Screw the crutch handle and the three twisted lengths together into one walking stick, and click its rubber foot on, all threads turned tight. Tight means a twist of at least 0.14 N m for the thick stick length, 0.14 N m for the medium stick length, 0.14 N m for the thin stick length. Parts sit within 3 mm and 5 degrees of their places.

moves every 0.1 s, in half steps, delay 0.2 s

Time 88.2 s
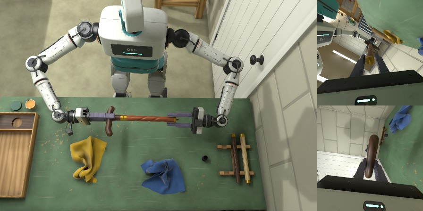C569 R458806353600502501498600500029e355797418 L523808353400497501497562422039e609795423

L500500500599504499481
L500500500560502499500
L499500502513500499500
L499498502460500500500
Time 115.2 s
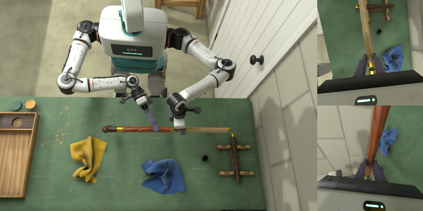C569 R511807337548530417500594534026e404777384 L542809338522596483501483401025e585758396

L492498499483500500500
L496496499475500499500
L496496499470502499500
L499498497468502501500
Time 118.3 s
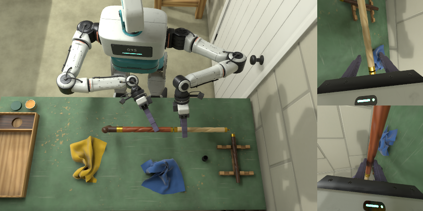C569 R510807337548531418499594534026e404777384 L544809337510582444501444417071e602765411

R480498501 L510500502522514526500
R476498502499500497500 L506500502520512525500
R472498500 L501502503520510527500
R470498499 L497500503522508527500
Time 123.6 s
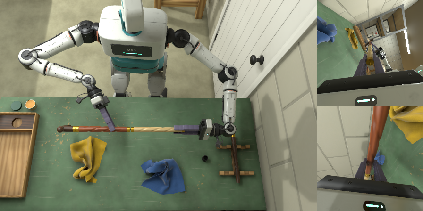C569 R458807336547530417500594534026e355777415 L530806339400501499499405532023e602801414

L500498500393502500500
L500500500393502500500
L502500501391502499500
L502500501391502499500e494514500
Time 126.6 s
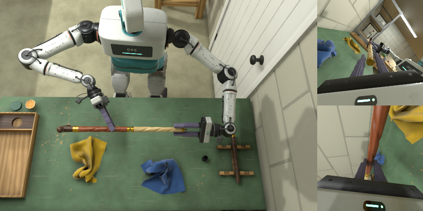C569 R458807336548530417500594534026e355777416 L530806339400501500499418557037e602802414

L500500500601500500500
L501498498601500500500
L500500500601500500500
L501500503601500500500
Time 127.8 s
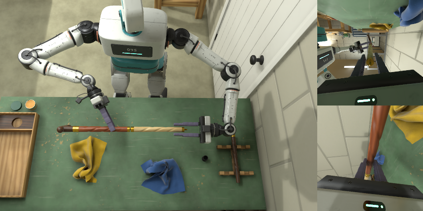C569 R458807337548530417500594534026e355777416 L530806339400500499501524403037e604794413

L502500501601500500500
L500498500601500500493e500482496
L499500502601500500500
L499500502594498501481
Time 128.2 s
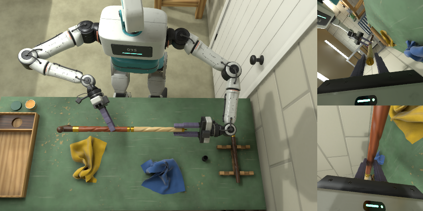C569 R458807336548530417500594534026e355777416 L531806339400501499501580439037e604791413

L500500500558498501500
L500498500511500500500
L500500500455500500500
L500500500412500501500
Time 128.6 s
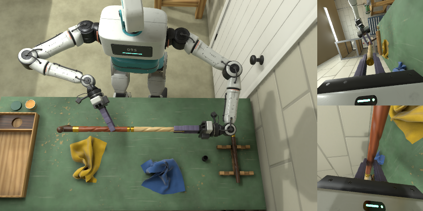C569 R458807336548530417500594534026e355777416 L530806339400501499501600498023e604788412

L502500501395500501500
L500498500393500500500
L500498500391500499500
L500500500391500499500e500508500
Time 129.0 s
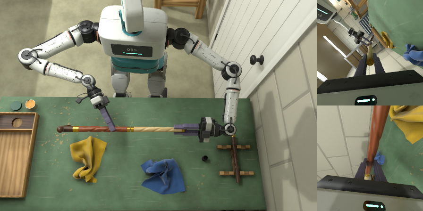C569 R458807336548530417500594534026e355777416 L530806339400501499501579439023e604791413

R500498500499498502500 L500500500392502502500
L502500501393502500500
L501498503391500499500
R499498502 L501500503390502501500
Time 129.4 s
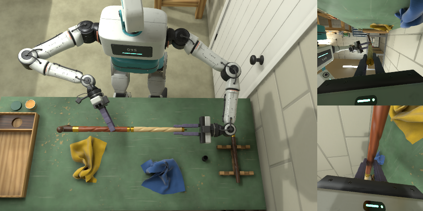C569 R458807336548530417500594534026e355777416 L530806339400501499501518402023e604793413

L500500500391502499500
L500500500391502499500
L501498503391502499500e498508499
L501500503393502500500
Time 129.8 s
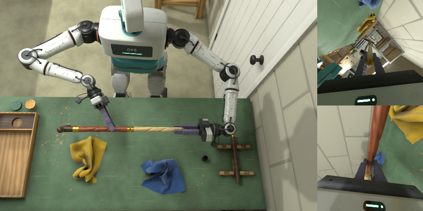C569 R458807336548530417500594534026e355777416 L530806339400501499500432427023e604796414

L502500501393502500500
L500500500391502499500
L502498501391502499500
L502500501391502499500
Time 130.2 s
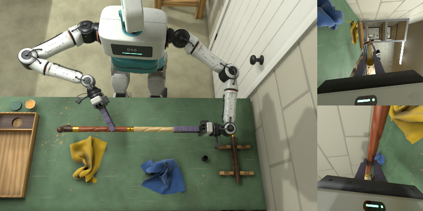C569 R458807336548530418500594534026e355777416 L530806339400501499499401490023e603799414

L502500501391502499500
L502500501393502500500e496510500
L502500501393502500500
L502500501391502499500
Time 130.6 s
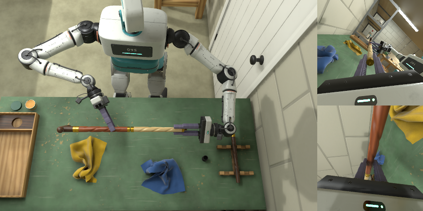C569 R458807336548530418500594534026e355777416 L530806339400501499499433574023e602803414

L502500501391502499500
L501498503391502499500
L501498503391502499500
L502500501393502500500
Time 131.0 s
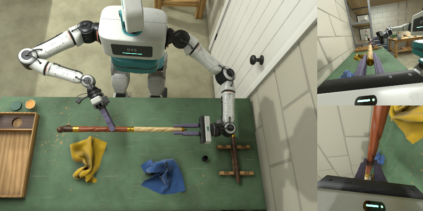C569 R458807336548530417500594534026e355777416 L530806339400501499499509600023e601806414

L502500501393502500500e491516496
L502500501399502500513
L502498501435502501500
L502498501477502500500
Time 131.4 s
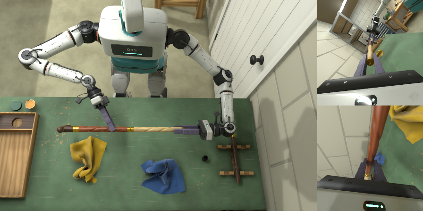C569 R458807336548530418500594534026e355777416 L530806339400501499500579562023e599811415

L502498501
hold
hold
hold
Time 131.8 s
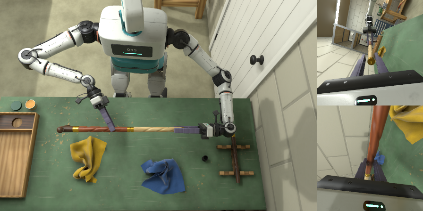C569 R458807336548530418499594534026e355777416 L531806339400501499500589545036e598812414

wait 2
L499500502542500501500
L499500502585500500500
L500498500601498500500
L500498500601498500500
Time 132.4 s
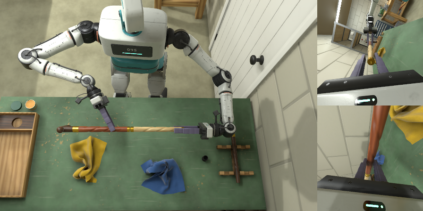C569 R458807336548530418499594534026e355776416 L531806339400501500500587549036e598812414

L500500500600500502500
L502500501602500502500e509478499
L502500501603498501500
L500498500601498500500
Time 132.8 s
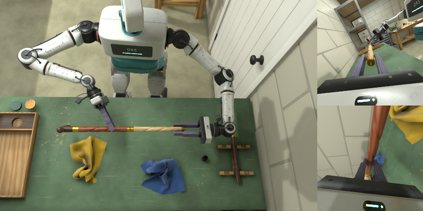C569 R458807336548530418499594534026e355776416 L530806339400501500500520598036e600808414

L500500500601500500500
L500500500601500500500
L500498500600498502500
L499500502601498500500
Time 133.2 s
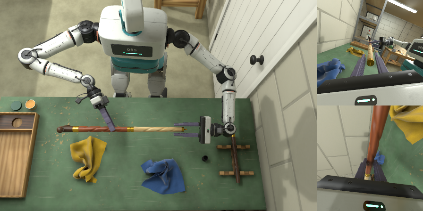C569 R458807336548530418499594534026e355776416 L530806339400501500499445584036e602804414

L501500503601500500500
L500500500601500500500
L500500500601500500500e503482497
L500500500601498500500
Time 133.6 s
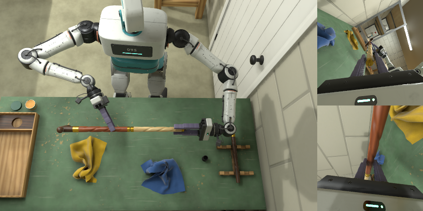C569 R458807336548530418499594534026e355776416 L530806339400501499499402522036e603801414

L500500500601498500500
L500500500600500502500
L500500500600500502500
L500500500601500500500
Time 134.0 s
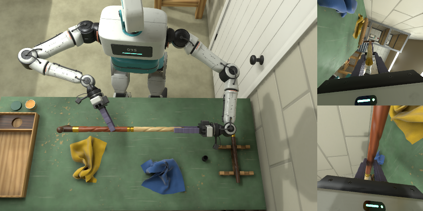C569 R458807336548530418499594534026e355776416 L530806339400501499499410456036e603797414

L501500503601500500500
L500498500601498500500e504478500
L500500500603498501500
L502500501601500500500
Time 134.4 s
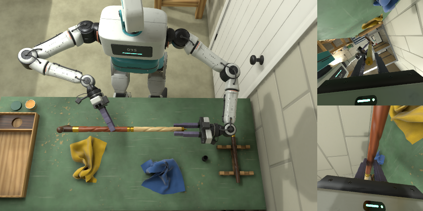C569 R458807336548530418499594534026e355776416 L531806339400500500500476403036e604795413

L501500503601500500500
L499498502601500500500
L500498500600500502500
L500500500600500502493
